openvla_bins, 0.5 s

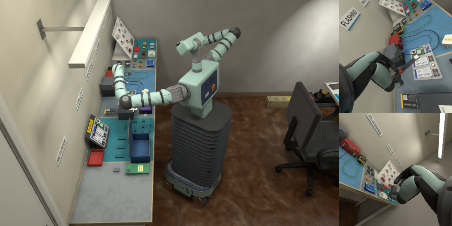R 80 -543 2390, -44 39 81, -78 -62 -13, 0, tips 15 30 90, 15 49 92, 6 37 63. L -375 -209 2115, 5 78 62, 48 53 -70, 2, tips 15 -27 91, 16 -45 91, 6 -38 53. Base. Camera 1450, 0 -75 -66

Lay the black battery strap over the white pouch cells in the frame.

128 128 128 128 128 128 0 128 128 128 128 128 128 128 128 128 127 138 179 128 74 80 0 128 128 128 128 128 128 128 128 128 128 128 128
